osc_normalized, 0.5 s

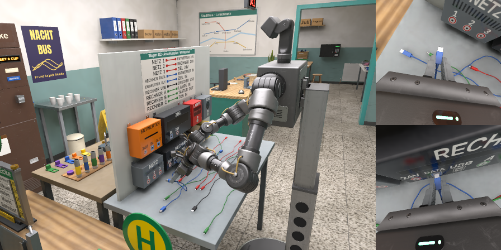R 593 122 921, 60 -1 -80, 0 -100 0, 15. L 478 381 950, 59 15 -79, 24 -97 -1, 15. Base. Camera -155 1329 1622, 47 -83 -32, -87 -48 -3

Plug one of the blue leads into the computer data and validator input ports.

[0.102, 0.001, 0.003, 0.000, 0.000, 0.000, 1.00, 0.000, 0.000, 0.000, 0.000, 0.000, 0.000, 0.99, 0.000, 0.000, 0.000]
